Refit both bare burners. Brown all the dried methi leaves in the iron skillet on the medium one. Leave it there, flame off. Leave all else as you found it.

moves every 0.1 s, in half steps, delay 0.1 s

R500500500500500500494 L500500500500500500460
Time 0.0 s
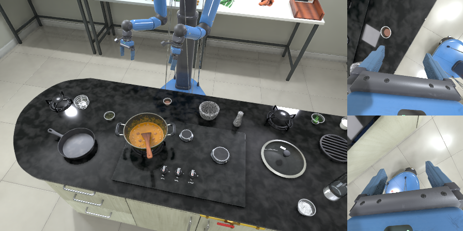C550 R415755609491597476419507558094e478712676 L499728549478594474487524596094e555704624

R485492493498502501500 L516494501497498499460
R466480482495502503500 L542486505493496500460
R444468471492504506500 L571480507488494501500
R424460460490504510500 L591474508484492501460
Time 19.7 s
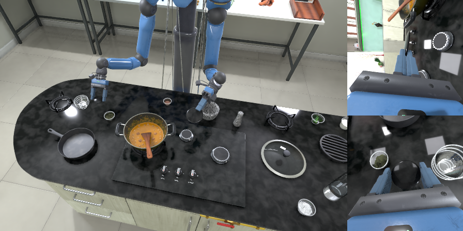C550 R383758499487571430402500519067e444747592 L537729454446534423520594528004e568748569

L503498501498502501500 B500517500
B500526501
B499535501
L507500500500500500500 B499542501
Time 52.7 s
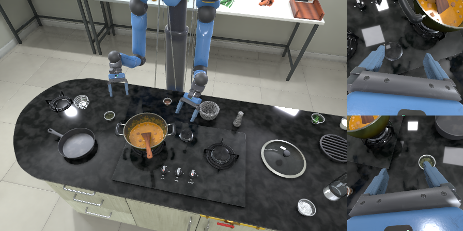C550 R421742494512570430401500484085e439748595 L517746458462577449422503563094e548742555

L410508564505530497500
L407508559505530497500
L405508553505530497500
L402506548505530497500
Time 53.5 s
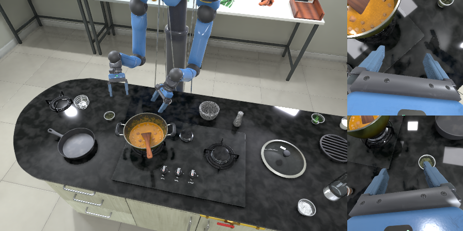C550 R421742494512570430401500484085e439748595 L475749480450582474455501589094e536742558

L472500505
L492500503501502502500
hold
hold
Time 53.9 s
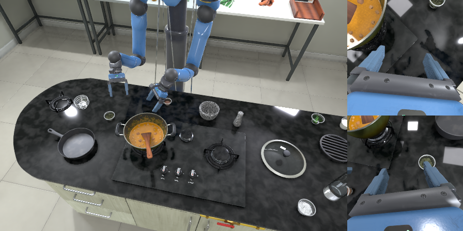C550 R421742494512570430401500484085e439748595 L470749481449583477460501592094e533740556

hold
B500495497
B501486491
B501476485
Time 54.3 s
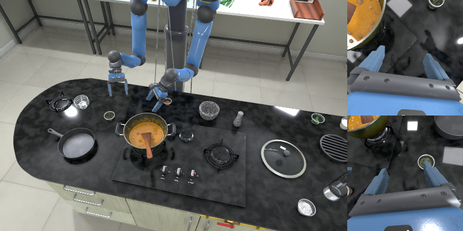C550 R419742495511570430401500484085e439748595 L468749482448582477460500592094e532740556

B502467479
B502459474
B502452470
B502447467
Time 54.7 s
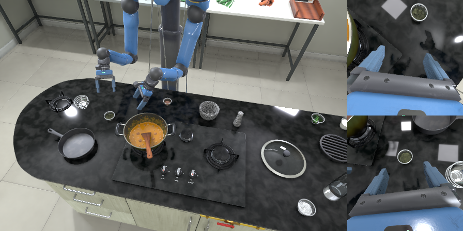C550 R395742503506570429400500491085e424748601 L443749486447582481467500594094e515740556

B502443464
L498498501 B502441462
B502440462
B502441462
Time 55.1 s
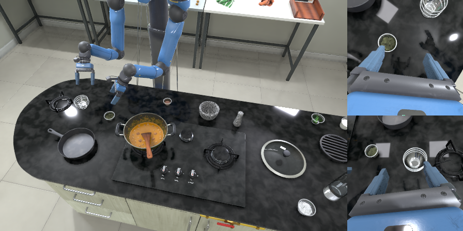C550 R357742520498570429400500502085e398748614 L403749498445583487477501597094e483740559

B501442463
B501446465
B502452469
B502458473
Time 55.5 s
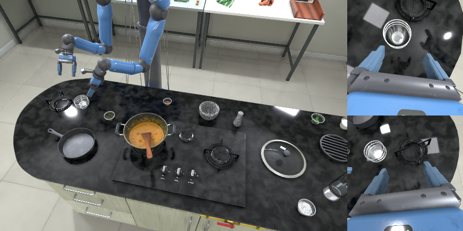C550 R322743542491570429401500513085e373748630 L365749515444583493488501599094e451740566

B502466478
B501474484
B501484490
B501493495
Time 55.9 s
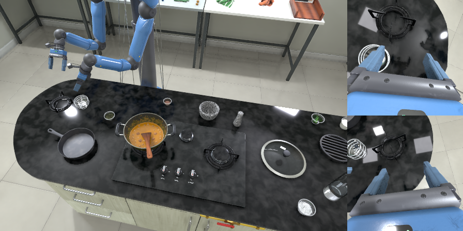C550 R303743556486570430402500519085e357748643 L344749526444583496495501600094e430740573

hold
hold
hold
hold
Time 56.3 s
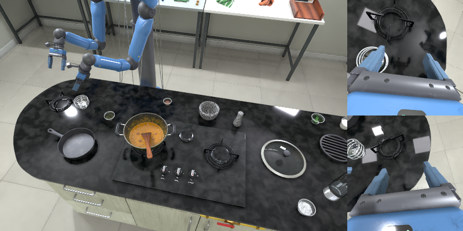C550 R304742555486570430402500520085e356748643 L345749525444583497495501600094e430740573

hold
hold
hold
hold
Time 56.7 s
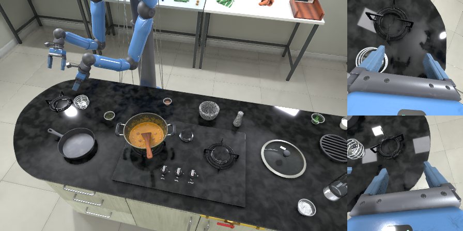C550 R303742556486570430402500520085e356748643 L344749526444583497495501600094e430740573

L487504487500500500460
L470510474500500500460
L452516462500498500460
L443520452
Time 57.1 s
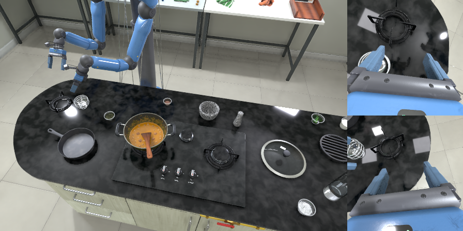C550 R303742556486570430402500520085e356748643 L338751521444583497494500600086e426737570

L441522449500500500460
L444520451500500500460
L455514463500498500464
L470508474
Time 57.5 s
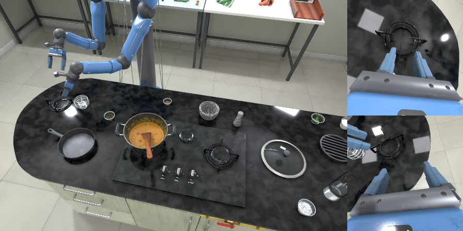C550 R303742555486570430402500520085e356748643 L326756510444583497494500600029e417730562

L485504489
hold
hold
L502500499
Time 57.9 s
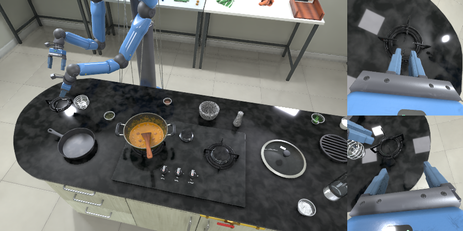C550 R303742556486570430402500520085e356748643 L324756509444583497494500600022e416728561

L502504499
L500520500
L500536500
L500542500
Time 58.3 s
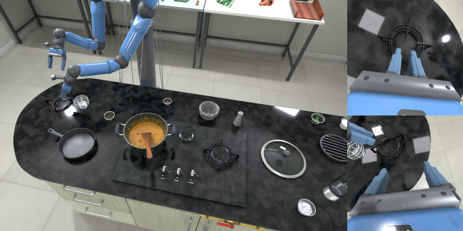C550 R303742556486570430402500520085e356748643 L324759509444583496494500600022e416729561

L500540500
L500536500
L500530500
L500516500
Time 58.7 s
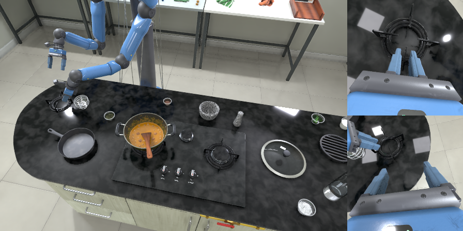C550 R303742556486570430402500520085e356748643 L324769509444583497494500600022e417730562

L500504500
hold
hold
L500498500500500500478
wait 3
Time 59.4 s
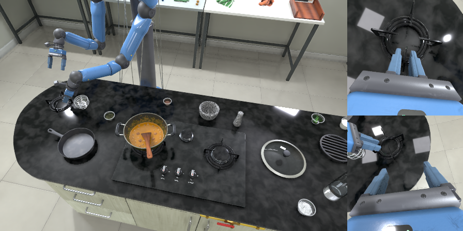C550 R303742556486570430402500520085e356748643 L324769509444583496494500600017e417730562

hold
hold
hold
hold
L500476500
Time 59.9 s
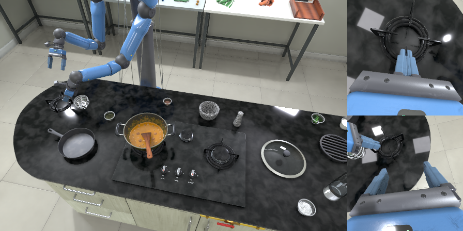C550 R303742556486570430402500520085e356748643 L324769509444583497494500600003e417730562

L501450502
L503428505499494503500
L512420511499484503500
L529418517499474503500
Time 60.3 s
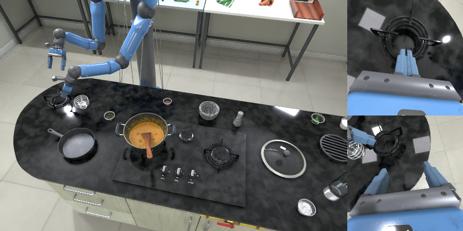C550 R303743555486570430402500520085e356748643 L326756510444583493488500599003e417730563

L548422520499470506500
L572436516500472507500
L591452508500476507500
L604470499499484506500
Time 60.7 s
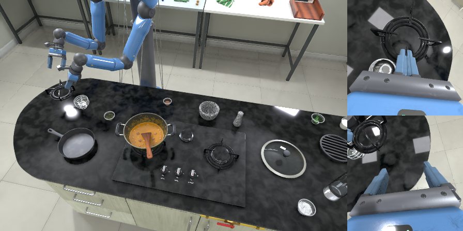C550 R303742556486570430402500520085e356748643 L337743513444581482470500595003e422735567

L608484494497490507500
L608494491497494507500
L609500489498494504500
L609502489498494504500
